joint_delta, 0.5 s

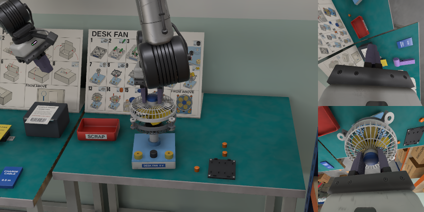R joints -8 30 -58 111 8 -81 16, 165 -122 197, 0 0 -100, 71 -71 0, 35. L joints -28 27 -93 119 -51 -86 13, -90 32 313, 36 -12 -92, -92 -21 -33, 0. Torso joints 730. Base. Camera -536 -1153 873, 50 71 -49, 81 -59 -3

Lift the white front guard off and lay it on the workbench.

R453479450563423443552466 B500500500
